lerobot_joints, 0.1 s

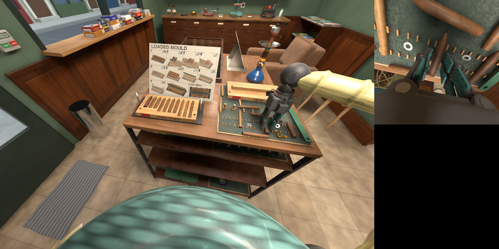R joints 111 66 75 120 106 94 -124, 589 -325 41, -14 0 -99, -7 -100 1, 30. Torso joints 506. Camera 129 9 493, 66 9 -74, 13 -99 0
{"j1.pos": 111.0, "j2.pos": 66.2, "j3.pos": 74.6, "j4.pos": 119.8, "j5.pos": 105.6, "j6.pos": 94.1, "j7.pos": -123.7, "grip.pos": 27, "t1.pos": 506.0}

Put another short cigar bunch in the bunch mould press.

{"j1.pos": 110.8, "j2.pos": 66.3, "j3.pos": 74.3, "j4.pos": 120.1, "j5.pos": 105.3, "j6.pos": 93.6, "j7.pos": -123.6, "grip.pos": 27, "t1.pos": 506.0}
